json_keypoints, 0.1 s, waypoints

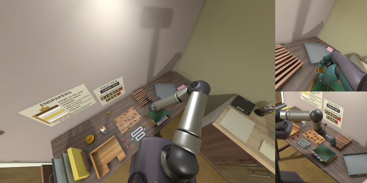R 553 101 145, 31 6 -95, 84 -48 25, 16, tips 16 32 124, 21 61 126, 4 63 126, -13 56 122, -28 58 109. Base. Camera 16 171 973, 60 14 -79, 22 -97 0
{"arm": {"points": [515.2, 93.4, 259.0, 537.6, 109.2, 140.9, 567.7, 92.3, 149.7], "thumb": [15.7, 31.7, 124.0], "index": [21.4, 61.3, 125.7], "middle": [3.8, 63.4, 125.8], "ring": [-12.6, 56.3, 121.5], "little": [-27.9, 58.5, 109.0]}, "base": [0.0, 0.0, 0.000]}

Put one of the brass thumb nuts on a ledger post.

{"arm": {"points": [538.9, 78.0, 259.7, 547.5, 82.2, 139.6, 568.9, 81.4, 143.0], "thumb": [15.7, 43.7, 120.0], "index": [20.2, 54.4, 123.1], "middle": [4.1, 57.8, 123.7], "ring": [-12.6, 56.9, 121.5]}, "base": [0.2, 0.3, 0.000]}
